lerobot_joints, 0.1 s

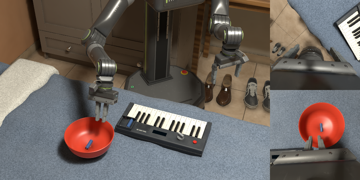R joints 21 50 77 33 -80 40, 564 -598 694, 33 -28 -90, -70 -71 -4, 18. L joints 56 -19 62 -6 -116 25, 596 -34 752, 0 0 -100, 0 -100 0, 110. Torso joints 536. Camera 1656 -922 1749, -71 31 -63, 40 92 0
{"right_j1.pos": 21.2, "right_j2.pos": 50.1, "right_j3.pos": 76.7, "right_j4.pos": 33.2, "right_j5.pos": -80.3, "right_j6.pos": 39.8, "right_grip.pos": 16, "left_j1.pos": 56.1, "left_j2.pos": -19.0, "left_j3.pos": 61.9, "left_j4.pos": -5.7, "left_j5.pos": -115.6, "left_j6.pos": 24.8, "left_grip.pos": 100, "t1.pos": 536.5}

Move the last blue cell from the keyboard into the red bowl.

{"right_j1.pos": 19.8, "right_j2.pos": 45.6, "right_j3.pos": 84.4, "right_j4.pos": 29.3, "right_j5.pos": -84.8, "right_j6.pos": 45.0, "right_grip.pos": 16, "left_j1.pos": 56.1, "left_j2.pos": -19.0, "left_j3.pos": 61.9, "left_j4.pos": -5.8, "left_j5.pos": -115.6, "left_j6.pos": 24.8, "left_grip.pos": 100, "t1.pos": 536.5}
